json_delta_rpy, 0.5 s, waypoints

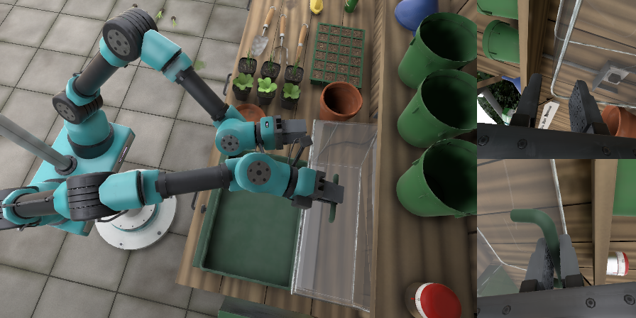R 933 20 439, 98 7 -20, 20 0 98, 12. L 833 185 386, 94 29 18, 19 -2 -98, 35. Camera 769 -196 1065, -10 35 -93, 96 28 0

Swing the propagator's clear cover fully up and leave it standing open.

{"right": {"position": {"x": 0.4, "y": 0.7, "z": 1.3}, "rotation": {"roll": -0.7, "pitch": -0.5, "yaw": 0.4}, "grip": 0.00}, "left": {"position": {"x": 37.7, "y": -7.6, "z": 10.0}, "rotation": {"roll": 1.9, "pitch": -1.8, "yaw": -1.2}}}
